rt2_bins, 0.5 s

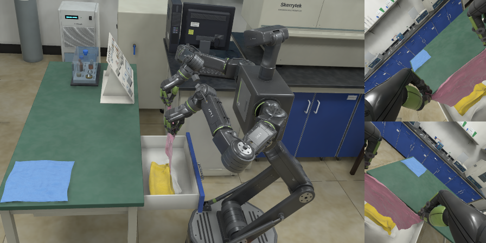R 429 -54 1050, 2 1 -100, 99 11 2, 0, tips 14 43 125, 25 45 124, 7 50 127, -10 43 56, -22 42 51. L 430 162 1047, 4 -1 -100, -99 11 -4, 0, tips 15 -36 124, 24 -47 125, 7 -45 125, -10 -43 56, -22 -42 51. Base. Camera 614 1409 1918, -15 -82 -55, -99 11 9

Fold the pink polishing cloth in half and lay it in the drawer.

0 107 129 114 127 135 129 254 128 128 128 128 128 128 128 128 128 128 128 128 128 128 128 107 129 113 128 136 128 255 128 128 128 128 128 128 128 128 128 128 128 128 128 128 128 128 128 128
